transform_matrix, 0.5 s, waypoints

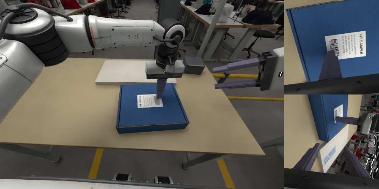R 481 -286 995, 29 82 -50, 17 47 87, 70. L 460 -60 903, 0 0 -100, -13 99 0, 0. Base. Head 3 49. Camera 148 4 1258, 66 3 -75, 5 -100 0
right matrix: -0.943 0.172 0.285 0.481 0.333 0.467 0.819 -0.286 0.008 0.867 -0.498 0.995; gripper: 0.070
left matrix: -0.992 -0.125 -0.001 0.460 -0.125 0.992 -0.001 -0.060 0.001 0.000 -1.000 0.903; gripper: 0.000
base: 0.000 0.000 0.000
head: 0.050 0.850

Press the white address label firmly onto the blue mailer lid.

right matrix: -0.943 0.172 0.285 0.482 0.333 0.467 0.819 -0.287 0.007 0.867 -0.498 0.995
left matrix: -0.992 -0.123 -0.002 0.420 -0.123 0.992 -0.001 -0.066 0.002 -0.001 -1.000 0.897
head: 0.052 0.850
